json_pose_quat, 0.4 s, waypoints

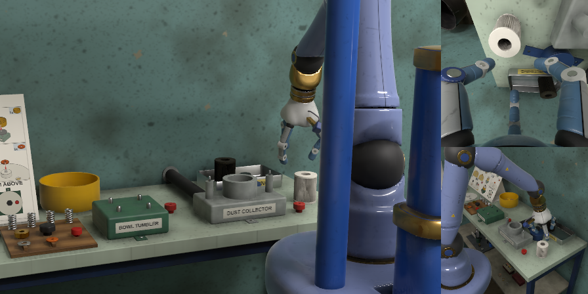R 500 -62 119, 29 -5 -96, 46 88 10, 69, tips 0 -42 146, 37 22 146, -37 21 146. Base. Camera -1069 747 521, 91 -36 -22, -36 -93 1
{"arm": {"position": [0.500, -0.062, 0.119], "rotation": [0.148, 0.243, 0.959, 0.014], "gripper": 0.069, "thumb": [0.000, -0.042, 0.146], "index": [0.037, 0.022, 0.146], "middle": [-0.037, 0.021, 0.146]}, "base": [0.000, 0.000, 0.000]}

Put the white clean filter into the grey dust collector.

{"arm": {"position": [0.472, -0.081, 0.113], "rotation": [0.126, 0.243, 0.962, 0.006]}}
